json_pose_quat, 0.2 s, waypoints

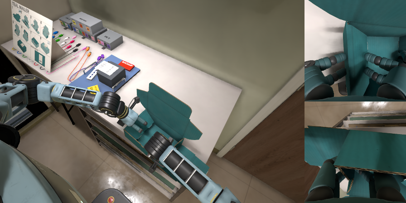R 432 -81 891, 35 -9 -93, -2 99 -10, 0, tips 18 -8 129, 19 4 127, -19 3 129, -19 -10 130. L 452 107 908, 36 -30 -88, -10 -95 29, 33, tips 18 25 111, 19 -24 111, -19 -25 109, -19 27 112. Base. Camera 177 -160 1591, 49 36 -80, 62 -78 3
{"right": {"position": [0.432, -0.081, 0.891], "rotation": [0.176, -0.020, 0.983, -0.048], "gripper": 0.000, "thumb": [0.018, -0.008, 0.129], "index": [0.019, 0.004, 0.127], "middle": [-0.019, 0.003, 0.129], "ring": [-0.019, -0.010, 0.130]}, "left": {"position": [0.452, 0.107, 0.908], "rotation": [0.152, 0.969, -0.024, 0.192], "gripper": 0.033, "thumb": [0.018, 0.025, 0.111], "index": [0.019, -0.024, 0.111], "middle": [-0.019, -0.025, 0.109], "ring": [-0.019, 0.027, 0.112]}, "base": [0.000, 0.000, 0.000]}

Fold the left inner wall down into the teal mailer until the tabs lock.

{"right": {"position": [0.431, -0.082, 0.884], "rotation": [0.175, -0.022, 0.983, -0.047], "thumb": [0.018, 0.013, 0.116], "index": [0.019, -0.024, 0.106], "middle": [-0.019, -0.031, 0.102], "ring": [-0.019, 0.026, 0.104]}, "left": {"position": [0.453, 0.108, 0.896], "rotation": [0.101, 0.977, -0.031, 0.187], "gripper": 0.031, "thumb": [0.018, 0.024, 0.111], "index": [0.019, -0.023, 0.111], "middle": [-0.019, -0.021, 0.109], "ring": [-0.019, 0.022, 0.111]}}
